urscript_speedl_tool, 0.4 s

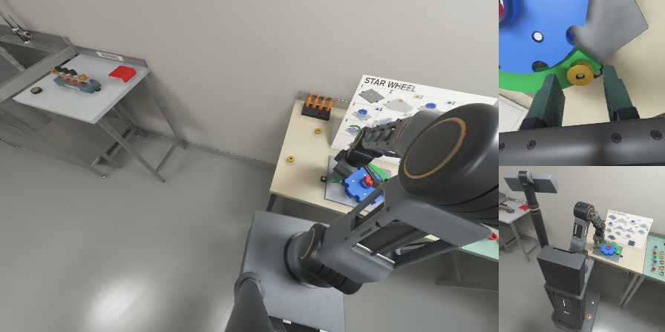R 338 563 292, 0 100 0, -76 0 -65, 45. Base. Head 12 60. Camera 638, 0 87 50, 100 0 0

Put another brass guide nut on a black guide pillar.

speedl(in_tool([-0.143, 0.038, -0.003, 0.00, -0.01, -1.21]), a=5)
rq_move(132)
set_base([0.000, 0.000, 0.000])
set_head([0.00, 0.00])
